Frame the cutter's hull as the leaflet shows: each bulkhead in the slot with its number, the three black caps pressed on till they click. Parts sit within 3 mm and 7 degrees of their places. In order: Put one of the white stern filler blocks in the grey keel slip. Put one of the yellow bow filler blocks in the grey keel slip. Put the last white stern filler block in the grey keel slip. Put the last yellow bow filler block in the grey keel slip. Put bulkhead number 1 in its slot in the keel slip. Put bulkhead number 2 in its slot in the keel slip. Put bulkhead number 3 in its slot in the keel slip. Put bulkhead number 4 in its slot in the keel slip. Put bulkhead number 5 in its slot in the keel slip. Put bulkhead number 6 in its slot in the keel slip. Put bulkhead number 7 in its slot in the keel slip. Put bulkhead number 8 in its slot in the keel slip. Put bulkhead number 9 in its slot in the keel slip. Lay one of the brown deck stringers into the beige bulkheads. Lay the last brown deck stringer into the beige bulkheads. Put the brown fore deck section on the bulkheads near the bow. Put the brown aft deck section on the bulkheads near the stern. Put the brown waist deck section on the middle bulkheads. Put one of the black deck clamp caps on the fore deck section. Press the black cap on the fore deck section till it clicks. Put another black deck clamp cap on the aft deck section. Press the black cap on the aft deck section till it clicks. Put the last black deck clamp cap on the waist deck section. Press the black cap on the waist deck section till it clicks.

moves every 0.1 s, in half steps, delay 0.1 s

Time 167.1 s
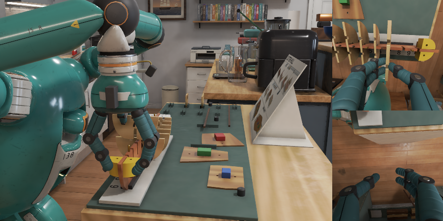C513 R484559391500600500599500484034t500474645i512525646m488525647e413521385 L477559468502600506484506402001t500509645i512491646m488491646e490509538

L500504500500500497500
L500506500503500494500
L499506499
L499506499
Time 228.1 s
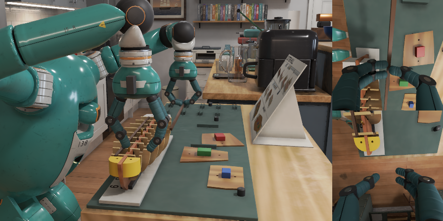C513 R489559419500600500599500484034t500474645i512525646m488525647e417521413 L515568540500600501599500484002t500511629i512493631m488493630e506514617

L452492410
L452492410
L452492410
L456494414
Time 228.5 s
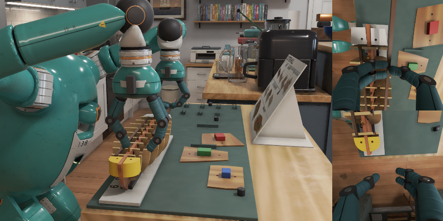C513 R489559419500600500599500484034t500474645i512525646m488525647e417521413 L504566520500600501599500484002t500511629i512493631m488493630e505511597

L464496431
L474500453
L484510469
L489524480
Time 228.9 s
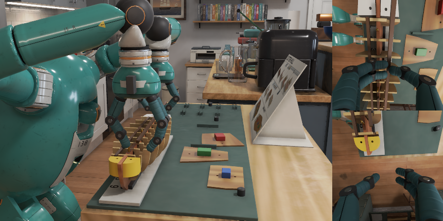C513 R489559419500600500599500484034t500474645i512525646m488525647e417521413 L497566507501600501599500484002t500511629i512493631m488493630e502510582

L495532489
L497532494
L500520500t500496498m500502500
L500508500
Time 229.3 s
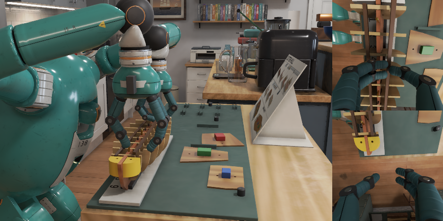C513 R489559419500600500599500484034t500474645i512525646m488525647e417521413 L496572504501600500599500484002t500511629i512493631m488493630e502513579

hold
hold
L501500501494500500500
L501500504492498500500
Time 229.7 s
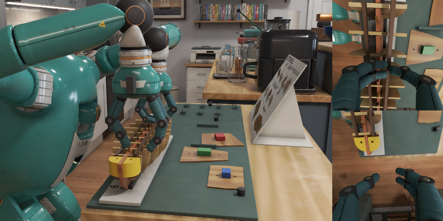C513 R489559419500600500599500484034t500474645i512525646m488525647e417521413 L496573504501600500599499484001t500511630i512493631m488493631e502514579

L501502504493498501500
L501504501
L500504500
L499506499
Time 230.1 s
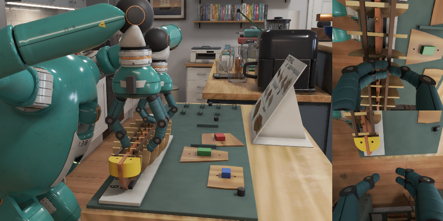C513 R489559419500600500599500484034t500474645i512525646m488525647e417521413 L496573505500600495599499485001t500511630i512493631m488493631e503515582

L499506499
L500506500
L500506500
L500506500
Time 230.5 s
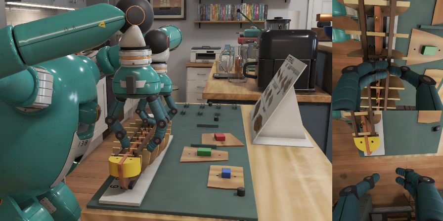C513 R489559419500600500599500484034t500474645i512525646m488525647e417521413 L496574505500600496599499485001t500511630i512493631m488493631e504515582

L500506500
L501504501497500500500
hold
L500500500
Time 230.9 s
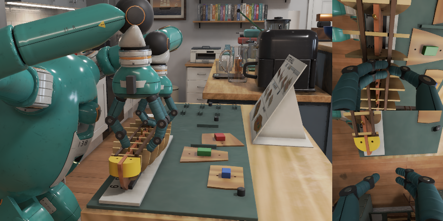C513 R489559419500600500599500484034t500474645i512525646m488525647e417521413 L496575505500600494599499485001t500511630i512493631m488493631e504516583

hold
hold
Lt500497498i500502499
Lt500499500i500501500m500501500
Lt500501500i500499500m500499500
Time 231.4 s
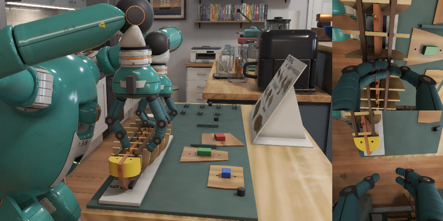C513 R489559419500600500599500484034t500474645i512525646m488525647e417521413 L496575505500600494599499485001t500511630i512493631m488493631e504516583

Lt500502500i500498500m500497500
Lt500504500i500496500m500496500
Li500494500m500494500
Lt500502500
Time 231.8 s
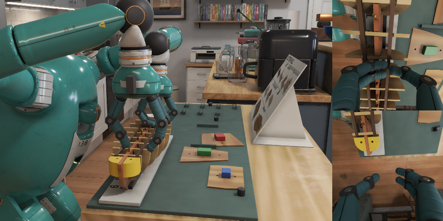C513 R489559419500600500599500484034t500474645i512525646m488525647e417521413 L496575505500600494599499485005t500513630i512491631m488491631e504516583

Li500497500
hold
hold
hold
R507504513500492500500 L500484500
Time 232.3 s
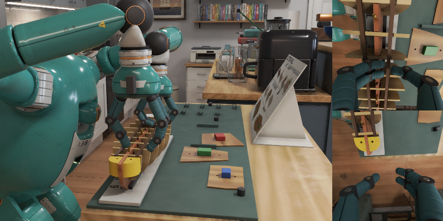C513 R489559419500600500599500484034t500474645i512525646m488525647e417521413 L496575505500600494599499485011t500515630i512487631m488486631e504516583

R514508531500484500500t500498500i500501500m500501499 L501464504i500499500m500500499
R526516556500472500500 L505448526
R537522576500460500500i500502500m500502499 L512442553t500502500i500498500m500498500
R542524590499454501500m500502500 L518458580503502500500m500498500e504474576
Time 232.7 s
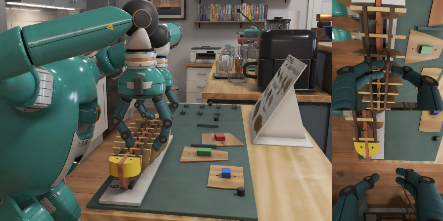C513 R492561425500600500600500496036t500473645i512526646m488526646e421521413 L496569507500600494599499485012t500515630i512486631m488486631e504513585

R542524593499452501500t500498500i500502500m500502500 L522480598t500503500i500498500m500497500
R544526594500450500500 L524492605503500500500i500498500
R544528594500450500500t500498500i500502500m500502500 L522496606t500502500i500497500m500498500
R542526593500450500500e576508527 L521496605i500498500
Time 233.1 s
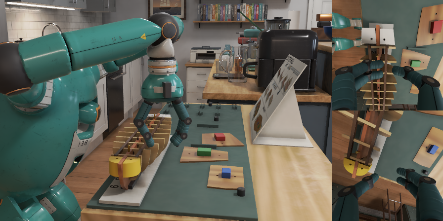C513 R501567445499600500595501532039t500471645i512528646m488528646e435523415 L501563527500600495599499484016t500517630i512484631m488484631e505509604

R544526591500450500500t500498500i500502500m500502500e576506532 L522496604503500500500t500502500i500497500m500498500
R544526591500452500500e577512537 L524498605m500498500
R542526593500452500500t500498500i500502500m500502500e577514542 L524496605503500500500t500503500i500498500m500497500
R542526593501450499500e574512548 L524496605
